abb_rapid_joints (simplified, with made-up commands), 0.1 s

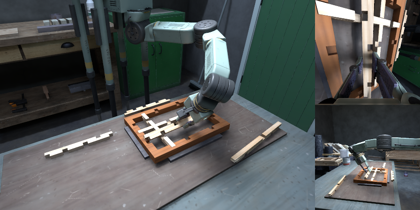R joints -15 97 103 72 59 105 48, 683 -179 70, -51 15 -84, -82 20 54, 23. Torso joints 582. Base. Camera 1028 -672 538, -59 59 -55, 71 71 0
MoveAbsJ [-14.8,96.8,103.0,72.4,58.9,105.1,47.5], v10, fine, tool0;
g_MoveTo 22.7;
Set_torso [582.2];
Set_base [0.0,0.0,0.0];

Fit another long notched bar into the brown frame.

MoveAbsJ [-15.6,97.0,102.2,73.4,58.3,104.8,47.6], v40, fine, tool0;
g_MoveTo 0.0;
Set_base [0.1,0.0,0.0];
